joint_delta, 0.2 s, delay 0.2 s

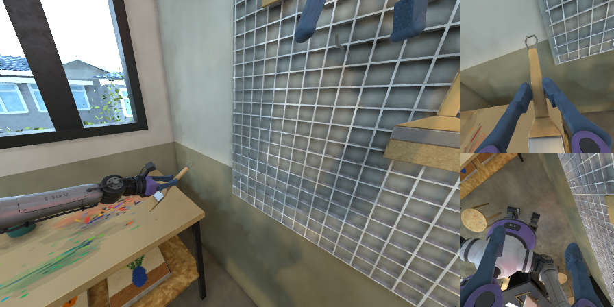R joints 169 10 -135 63 -16 115 -143, 351 -137 662, 0 0 -100, 0 -100 0, 100. L joints 91 56 -105 87 -37 5 -60, 690 261 254, 77 -56 -30, -61 -79 -11, 19. Torso joints 221. Camera 133 2 590, 93 2 -36, 2 -100 0

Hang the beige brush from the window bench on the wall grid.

R500501500501500500500500 L500477537598491402495481
